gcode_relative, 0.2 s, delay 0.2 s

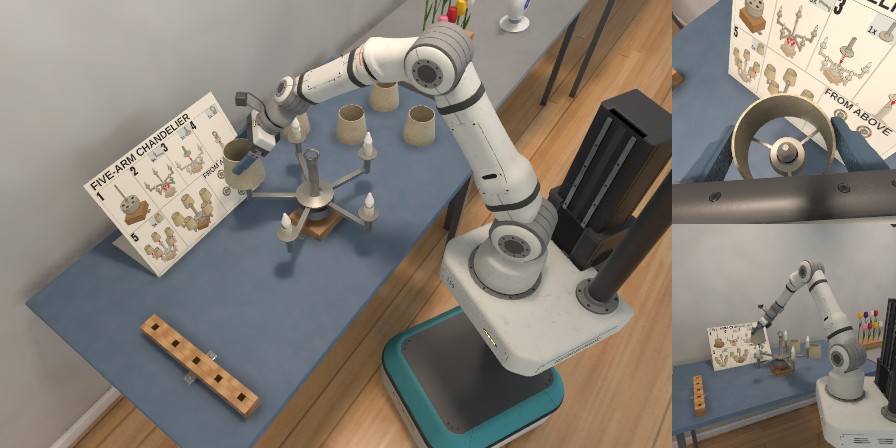R 516 -502 258, 65 -21 -73, -30 -95 0, 86. Base. Camera 676 426 1157, -25 -56 -79, -90 43 -2

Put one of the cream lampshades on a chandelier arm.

G91 G1 X0.1 Y-0.1 Z-2.8 A0.0 B0.0 C0.0 S79.7
